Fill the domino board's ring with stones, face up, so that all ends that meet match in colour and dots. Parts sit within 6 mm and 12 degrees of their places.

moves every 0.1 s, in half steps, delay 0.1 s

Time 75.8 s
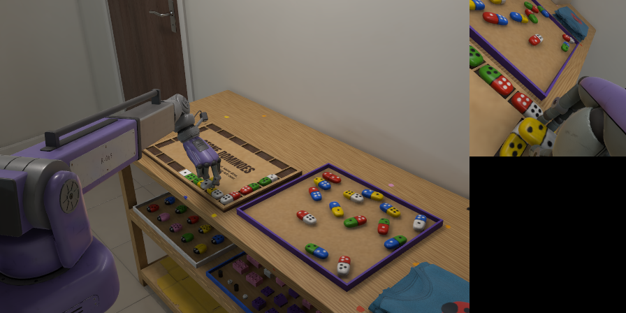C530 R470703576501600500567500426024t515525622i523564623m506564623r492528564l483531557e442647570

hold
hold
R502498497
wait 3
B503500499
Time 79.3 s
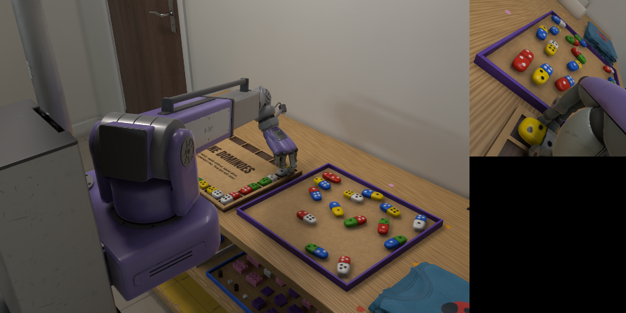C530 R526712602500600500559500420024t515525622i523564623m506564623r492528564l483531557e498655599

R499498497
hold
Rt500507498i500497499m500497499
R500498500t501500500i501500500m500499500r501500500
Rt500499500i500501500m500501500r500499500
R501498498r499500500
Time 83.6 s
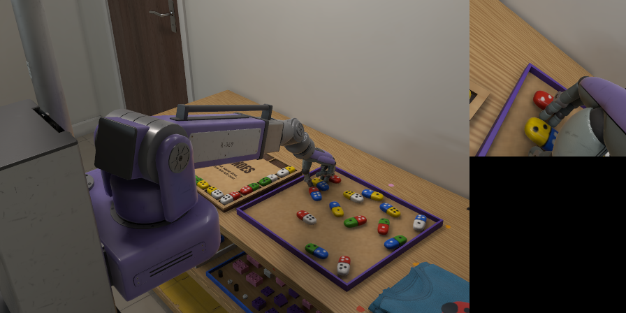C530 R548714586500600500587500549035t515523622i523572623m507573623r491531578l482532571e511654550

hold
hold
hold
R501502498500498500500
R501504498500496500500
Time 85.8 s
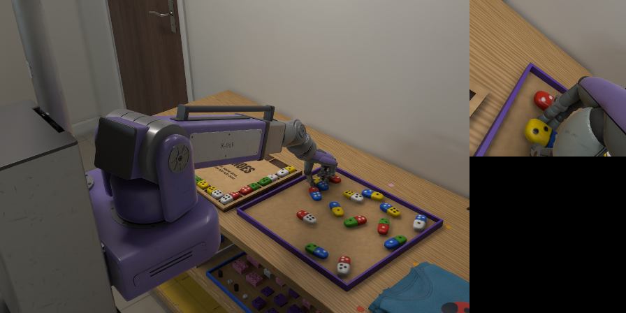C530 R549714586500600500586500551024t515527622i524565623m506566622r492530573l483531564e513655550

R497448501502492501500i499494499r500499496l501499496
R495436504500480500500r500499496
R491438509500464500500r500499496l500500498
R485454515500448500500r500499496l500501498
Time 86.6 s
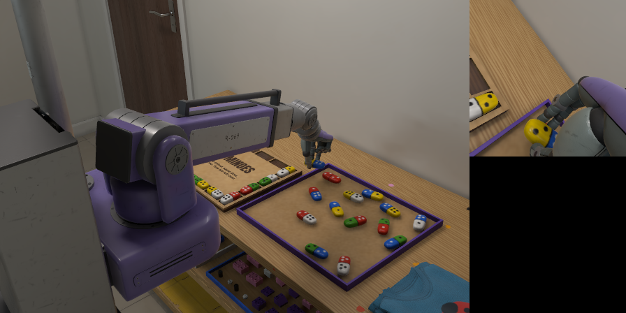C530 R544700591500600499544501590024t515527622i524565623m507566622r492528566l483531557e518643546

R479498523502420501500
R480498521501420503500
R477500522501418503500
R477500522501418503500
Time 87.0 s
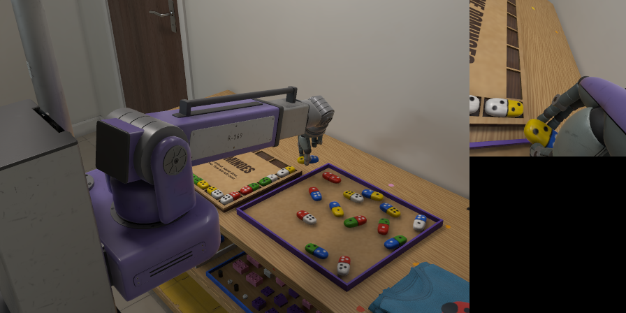C530 R539699596500600500488500599024t515527622i524565623m507566622r492528565l483531557e528643550

R477500522501420503500
R479498523499420502500
R479498523500420500500
R477500522499420502500
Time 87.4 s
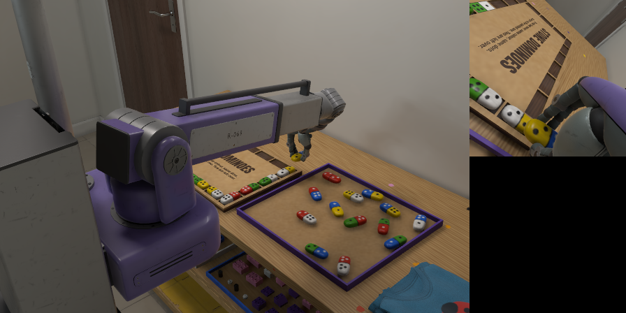C530 R534699601501600500435500576024t515527622i524565623m507566622r492528565l483531557e538644562

R477502522499420502500
R476504523499418502500
R477508522499418502500
R477510522497420501500
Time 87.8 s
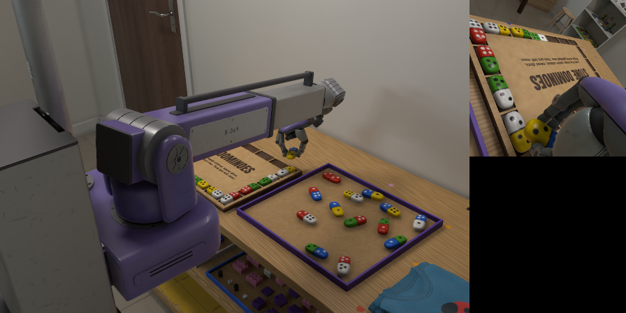C530 R529700607500600501404500528024t515527622i524565623m507566622r492528565l483531557e542644580

R479512523498420499500
R477514522498422499500
R478514520498424499500
R481512517500434500500
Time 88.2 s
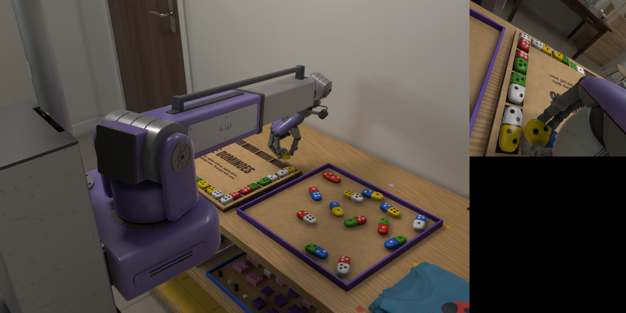C530 R525703611500600501404500471024t515527622i524565623m507566622r492528565l483531557e538647600

R485510515500448500500
R491506509498466499500t502512497i499493499m499495499r500501498l501500500
R494504503498482499500
R498500499500492500500
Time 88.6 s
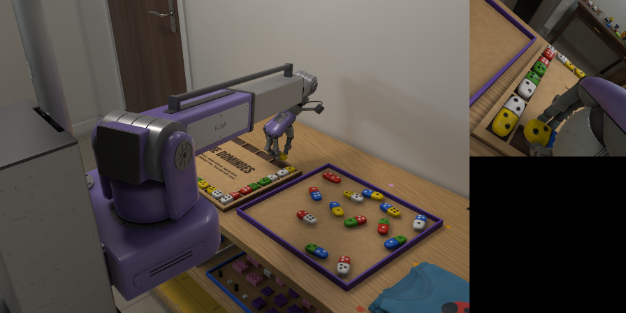C530 R522705614500600500419500441024t515527622i524566623m507567623r492529565l483531557e531650611

R499498497
hold
hold
R497508501
R498516504
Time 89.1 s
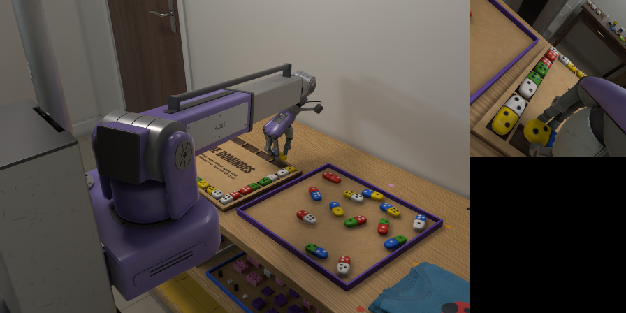C530 R522706614500600500420500439024t516527622i524566623m506566623r492529564l483531556e530650612

R498522504
R497522501
R498516499
R501508498
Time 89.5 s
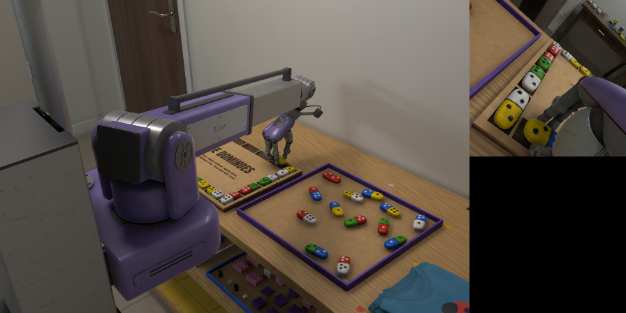C530 R521710615500600500420500440024t516527622i524566623m506566623r492529564l483531556e530654613

hold
R499500497
hold
hold
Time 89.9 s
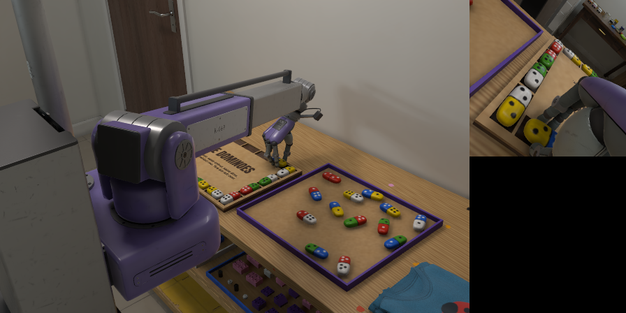C530 R521712615500600500420500440024t516527622i524566623m506566623r492529564l483531556e530656613

hold
Rt501506498i499496499m500497499
R502496496t499500500i500499500m500499500r500500501
Rt500499500i500501500m500501500r500500501
Rr500500499
R499490497t501500500i500501500m500502500r500500499
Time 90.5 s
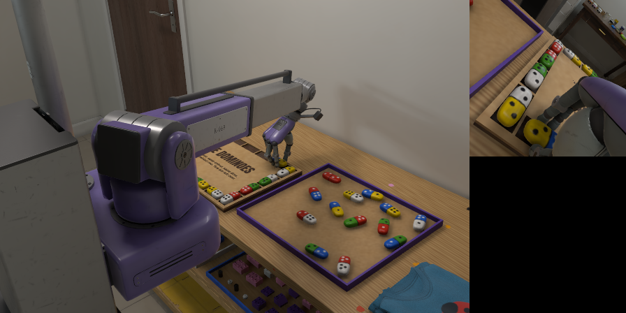C530 R522712615500600500420500440027t515525622i524566623m506567623r493529565l484531557e530655613

R500480496t500499500i500501500
R507460492500504500500t500495500i500505500m500505500r500500501l500500501
R516446484500506500500t499492500i500510500m500508500r499501505l499500502
R534448464500512500500t499494500r499501506l499501507
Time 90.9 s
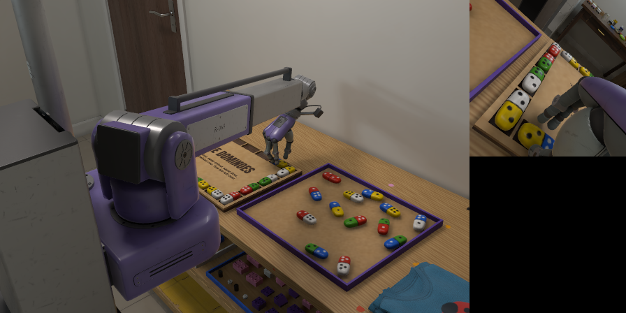C530 R522708615500600500420500440030t516524622i524568623m506570623r493529565l483531557e531652612

R555460446500520500500t500498500i500505500l500499508
R575476429500528500500r499502508l500501509
R588492414500532500500l500501507
R597498405500534500500r500501503
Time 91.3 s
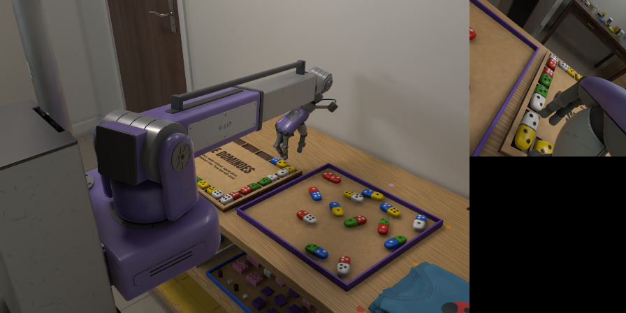C530 R530700607500600500414500449043t515519622i524577623m506576623r492530572l483531563e542645601

R597498405500534500500r500500502
R599498406500536500500r500500501l500501502
R600500404498536499500l500501502
R598498403498536499500
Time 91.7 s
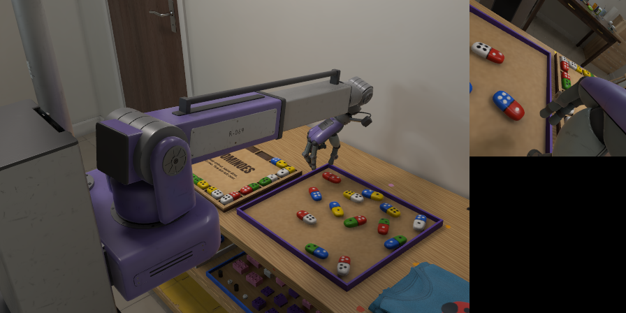C530 R553700585499600501403500476042t515519622i524577624m506576623r491531578l482532569e562645578

R598498403498536499500
R597500405501534498500
R600502404501536498500
R600506404498536499500
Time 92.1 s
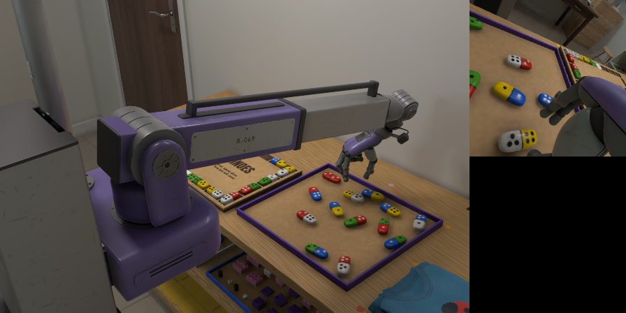C530 R574700566499600500400499502042t515519622i524577624m506576623r491531579l482532570e582645555

R597512405498534499500
R594518410498534499500
R587520415501532498500
R572520430499526497500
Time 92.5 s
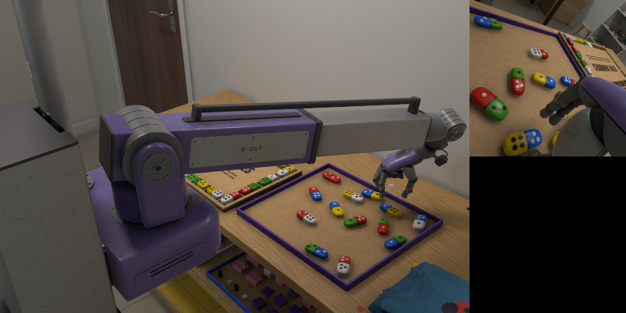C530 R593702548499600500403499524042t515519622i524577624m506576623r491531579l482532570e601648532

R554516447498518499500
R531508469498512499500
R513502484
R503500495
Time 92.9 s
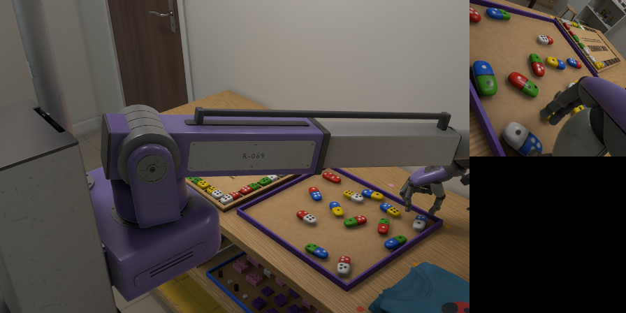C530 R608706534499600500409499542042t515519622i524577624m506576623r491531579l482532570e611651518

hold
hold
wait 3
R497496501
hold
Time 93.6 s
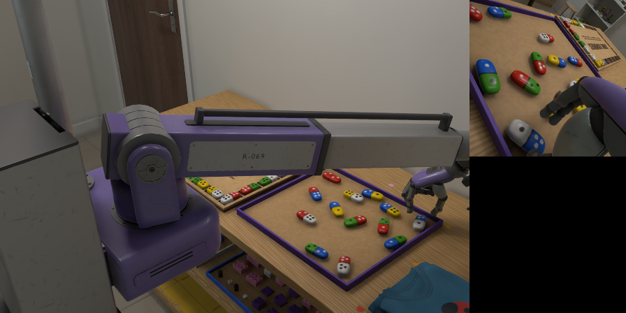C530 R608707534500600500409500542042t515519622i524577624m506576623r491531579l482532570e612651518

hold
hold
R498504499500502500500t500503500i500496500m500496500
R498512499500506500500t500504499i500494499m500497499r500500499
R497518501502506501500t500501500i500497500m500498500
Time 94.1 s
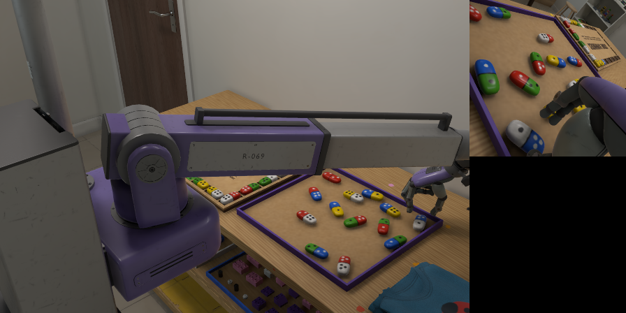C530 R608707534500600500409500543041t515520622i524576624m506576623r491531579l482532570e611651518

R497520501502506501500t500501500i500499500m500499500
R498522499501506498500
R498522499
R498518499
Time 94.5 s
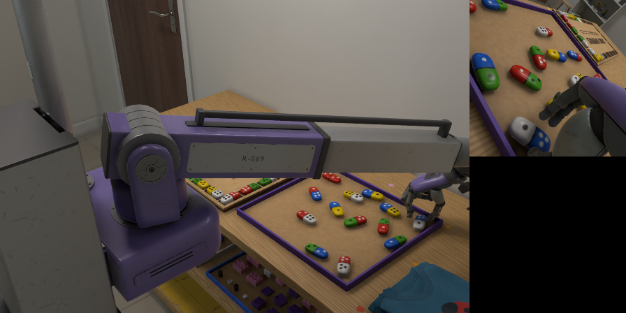C530 R608712534500600500412500547036t515522622i524573623m506573623r491532578l482532570e611655517

R498512499500500500500
hold
hold
hold
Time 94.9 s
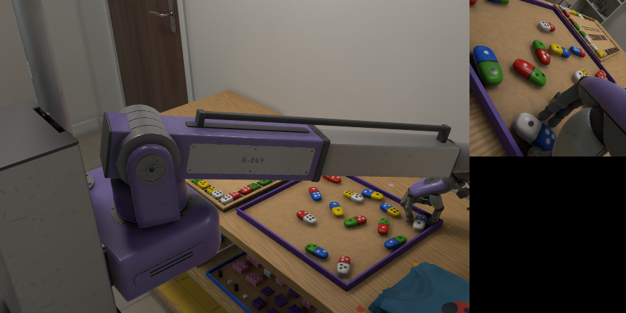C530 R608715535500600500412500547036t516522622i524572623m506573623r491532578l482532570e611658517

Rt499503500i500493500m500496500
R498500499t499504500i500492500m500495500
Rt500504500m500494500
Rt500504500m500494500
Rt501502499i499495499m500499499
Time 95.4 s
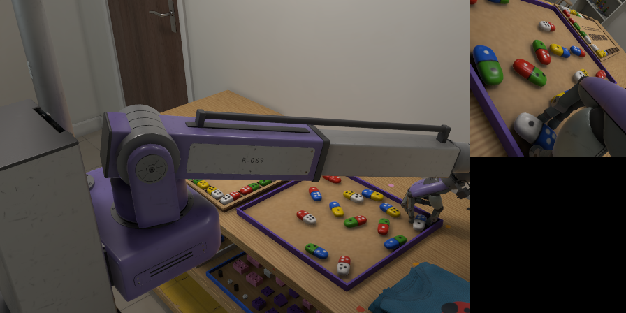C530 R608715535500600500412500547028t515525622i524567623m506569623r491532578l482532570e611658517

Rt501507498i499493499m500498499r500499497l501500499
Rt501512497i499492499m500496498r500499496l501499496
R499498497r500499496
Rt501513497i499491498m500495498r500499496l502499496
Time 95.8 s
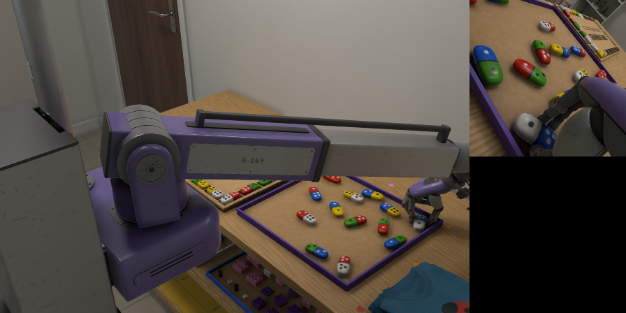C530 R608715535500600500412500547025t515526622i524565623m506566622r491531577l482532568e611658517

Rr500499496l502500496
Rr500499496l501500496
R498492499t503513497r500499496l501499496
R497480501r500499496l500499496
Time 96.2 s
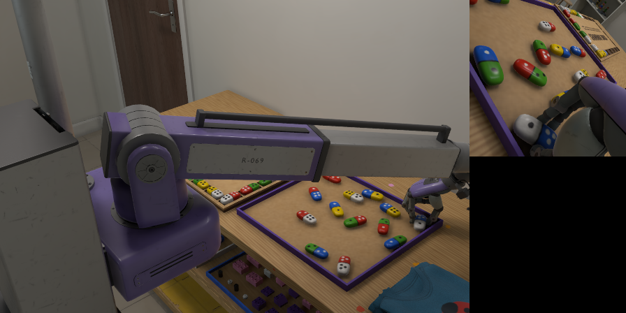C530 R608715534500600500412500547024t514526622i524564623m507565622r492530572l484531563e611658517

R491458504500498500500r500499496
R479438509500496500500t502513496r500499496l500500498
R455434521500492500500r500500496l500501498
R429444534500488500500r500500496
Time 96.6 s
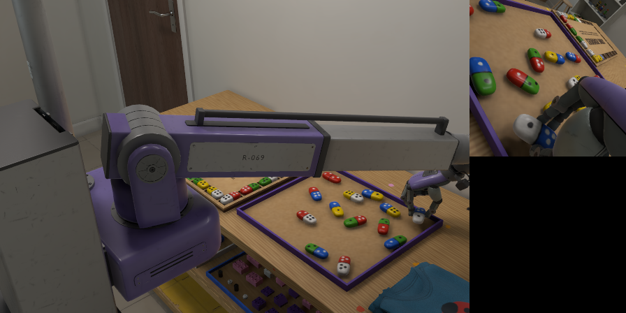C530 R607709535500600500411500546024t515526622i524564623m507565622r492529569l483530559e609651518

R406466547500482500500
R390484556500478500500r500500497
R381496560499478502500
R375498562501478503500
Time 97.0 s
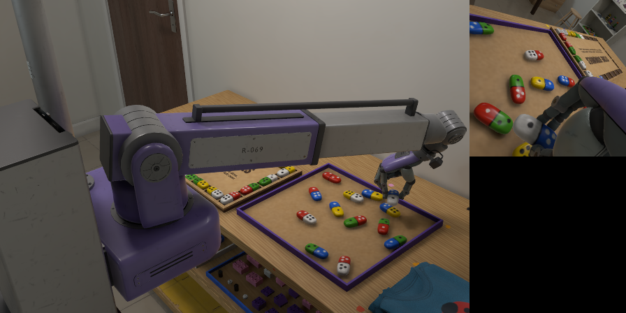C530 R588700545501600500406501535024t515526622i524564623m507565622r492529565l483531556e592644528

R375498562502476501500
R377496563502476501500
R376496565502476501500
R377498563501478503500
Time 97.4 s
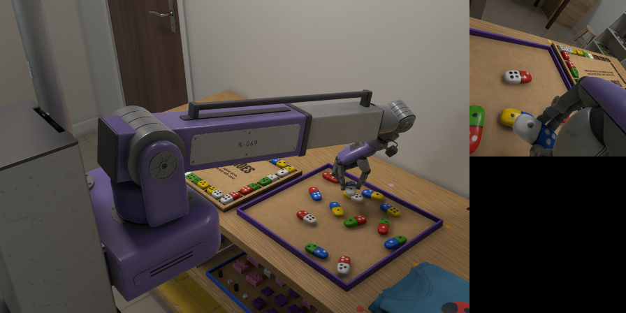C530 R565700556501600500402501521024t515526622i524564623m507565622r492529565l483531556e569644543

R375500562499476502500
R375498562500476500500
R377498563502478501500
R377498563501478503500
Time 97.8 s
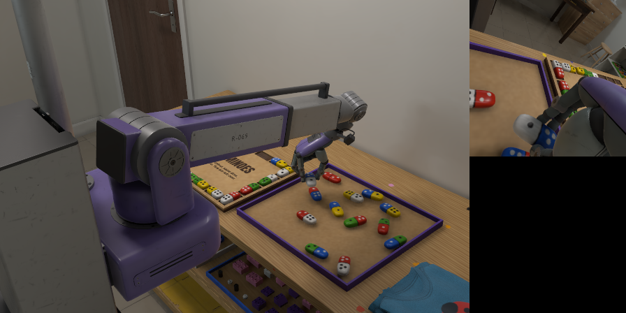C530 R536699571501600499400501501024t515526622i524564623m507565622r492529565l483531556e546643558

R378498561501476503500
R377498563501476503500
R377498563502478501500
R379498564502478501500
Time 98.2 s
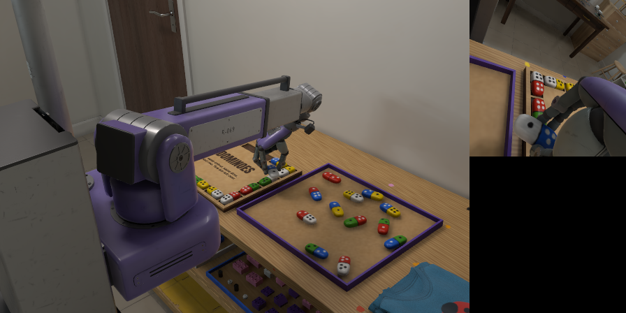C530 R510699585500600499401500484024t515526622i524564623m507565622r492529565l483531556e523643573

R377500563502476501500t503513496m499496499r500500498
R380500562501476503500
R375504562501476503500
R377508563501478503500
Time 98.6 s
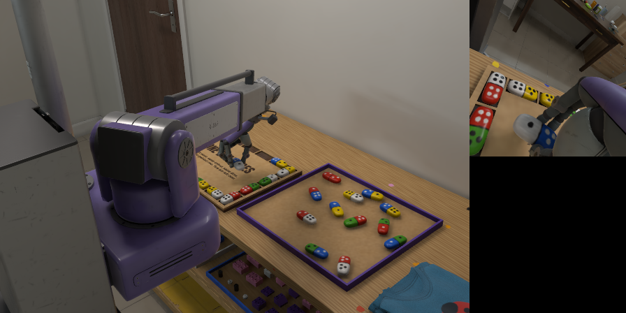C530 R488700596501600500405501469024t515526622i524564623m506565622r492529565l483531556e500643588

R377512563501478503500
R379512564501478503500
R382514561502478501500
R391514557502480501500
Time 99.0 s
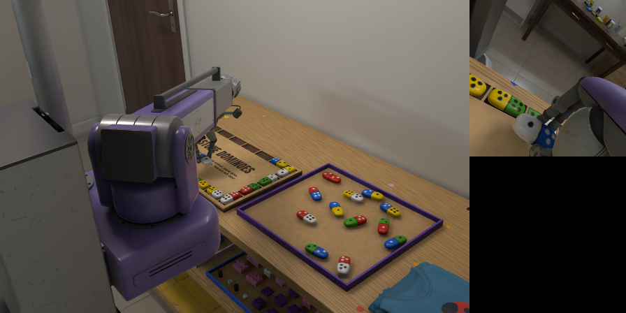C530 R462702610500600499411500454024t515526622i524564623m506565622r492528564l483531556e476646604

R408512548502482501500
R431508535501488503500
R459504521501492503500
R481502510
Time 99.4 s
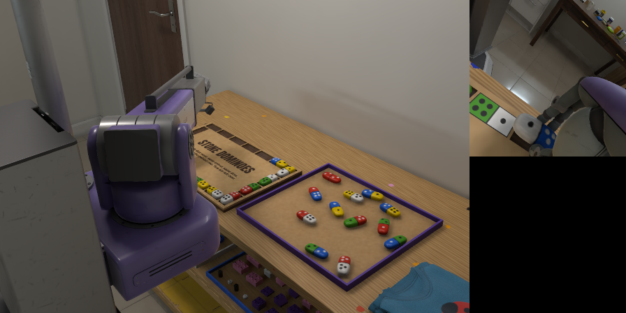C530 R440705621501600500419500441024t515526622i524564623m506565622r492528564l483531556e458649616

hold
hold
hold
hold
hold
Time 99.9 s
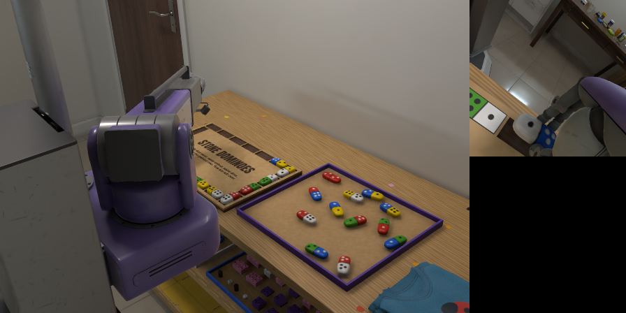C530 R436705623500600500420500440024t515526622i524564623m506565622r492528564l483531556e456649618

R504498497
hold
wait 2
R500508500500502500500
R500518500501506498500t501513496m500497499
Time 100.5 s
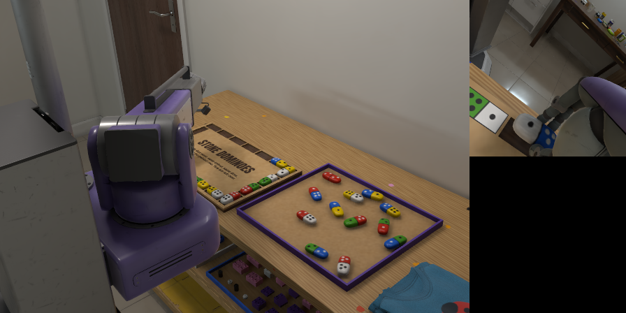C530 R437705623500600500420500440024t515526622i524564623m506565622r492528564l483531556e456649618

R501524498
R501522498500504500500
R501518498
R499510497
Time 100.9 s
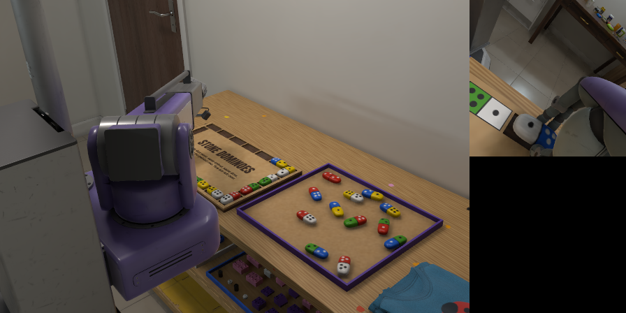C530 R437710623500600500418500442024t514526622i524564623m506566622r492528564l483531556e456653617

R499502497
hold
R501498498
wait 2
Rt501507498i499496499m500498499r500500499
Rt499500500i500501500m499500500r500501500l499500500
R502498496t500499500m500501500r499500500l500500499
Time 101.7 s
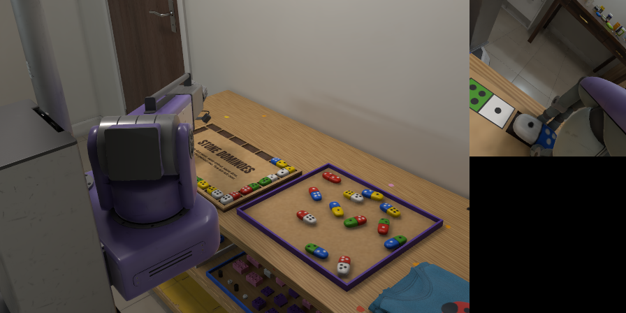C530 R437712623500600500418500443024t514526622i524565623m506566622r492529564l483531556e456655617

R502496496r500500499l501500500
R501490498t500499500i500501500m500501500r500499500l501500500
R501480498t500498500i500503500m500503500r500500502l500500502
R506462497500506500500t501495500i500508500m500506500r500500503l500500508
